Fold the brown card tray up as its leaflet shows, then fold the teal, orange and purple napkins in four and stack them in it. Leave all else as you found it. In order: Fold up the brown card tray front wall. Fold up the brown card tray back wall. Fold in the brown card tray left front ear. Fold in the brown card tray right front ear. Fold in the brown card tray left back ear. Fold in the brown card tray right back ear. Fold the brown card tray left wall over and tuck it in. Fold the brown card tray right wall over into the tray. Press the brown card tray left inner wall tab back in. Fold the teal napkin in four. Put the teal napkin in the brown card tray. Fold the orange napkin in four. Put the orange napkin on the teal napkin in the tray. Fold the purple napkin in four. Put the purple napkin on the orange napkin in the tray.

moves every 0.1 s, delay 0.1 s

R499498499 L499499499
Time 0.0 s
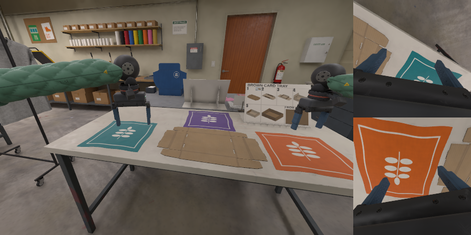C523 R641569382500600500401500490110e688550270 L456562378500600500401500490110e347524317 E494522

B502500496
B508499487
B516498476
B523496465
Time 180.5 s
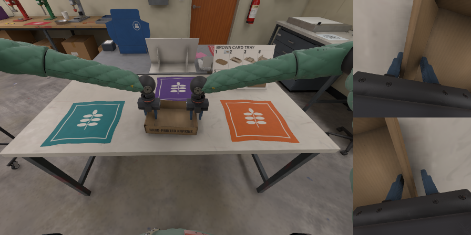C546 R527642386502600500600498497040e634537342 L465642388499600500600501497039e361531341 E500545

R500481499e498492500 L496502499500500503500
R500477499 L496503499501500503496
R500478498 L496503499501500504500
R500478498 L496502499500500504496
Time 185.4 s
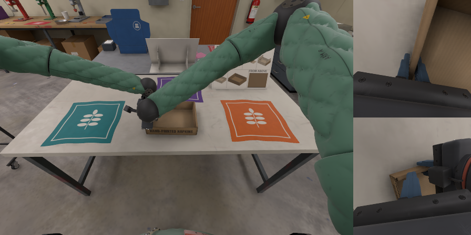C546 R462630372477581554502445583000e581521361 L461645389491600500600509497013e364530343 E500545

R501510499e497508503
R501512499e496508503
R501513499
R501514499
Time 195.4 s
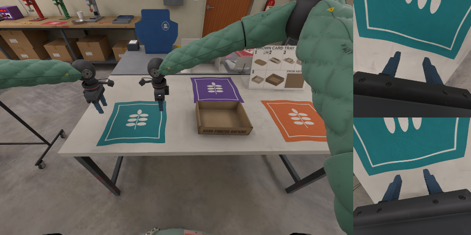C546 R480628392500600500495500600050e591519359 L403628388500600500505500400051e322536298 E500545

R504532500 L504532500e507509515
R503532499 L503532499e509509517
R503530498 L503530499501501500500
R502520498 L502519499
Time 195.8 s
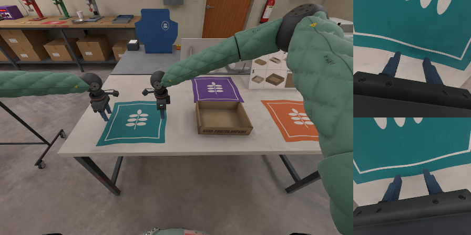C546 R481641392500600500495500600050e589525360 L404641388500600500505500400051e323538301 E500545

R501509498 L501510498
R501504499e492507503 L501504498
R501504499 L501504499
R501504499 L501504500
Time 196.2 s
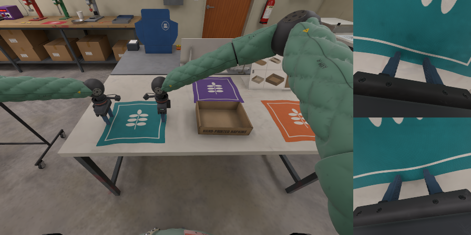C546 R481646392500600500495500600050e588529361 L404646388500600500505500400051e324541302 E500545

R501505499 L501504499
hold
L501500499500500500497
L501500499500500500496
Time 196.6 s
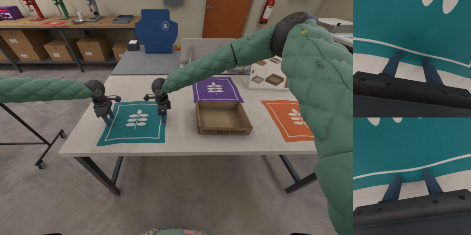C546 R481648392500600500495500600050e588530362 L404648388500600500505500400050e324542303 E500545

L500500499500500500510
L500500499500500500503
hold
hold
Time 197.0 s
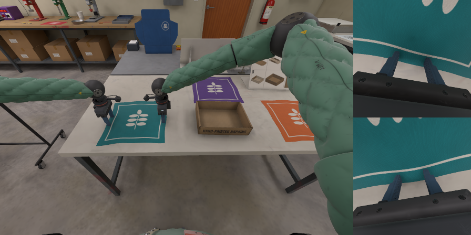C546 R481648392500600500495500600050e587530362 L404648388501600500505500400060e324542303 E500545

hold
hold
hold
R500500499500500500492 L501500499500500500492
hold
